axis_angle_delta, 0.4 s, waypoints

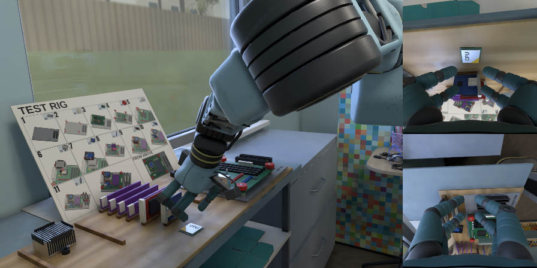R 506 -173 134, 0 13 -99, -100 2 0, 17, tips 19 -17 131, 19 16 132, -19 17 131, -19 -17 131. L 383 303 45, 43 -4 -90, 9 100 0, 36, tips 19 26 111, 19 -26 111, -19 -26 111, -19 26 111. Base. Camera -5 783 342, 56 -80 -22, -82 -56 -5

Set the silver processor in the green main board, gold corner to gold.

right position: 0.0 0.1 0.0; gripper: 1.7; thumb: 0.0 0.1 0.1; index: 0.0 0.0 -0.1; middle: 0.0 0.0 0.0; ring: 0.0 0.0 0.0
left position: 0.0 0.1 -3.3; rotation: 0.44 -0.25 0.87 1.1; gripper: 3.7; thumb: 0.0 0.0 0.0; index: 0.0 0.0 0.0; middle: 0.0 0.0 0.0; ring: 0.0 0.0 0.0
base: 0.0 0.0 0.0
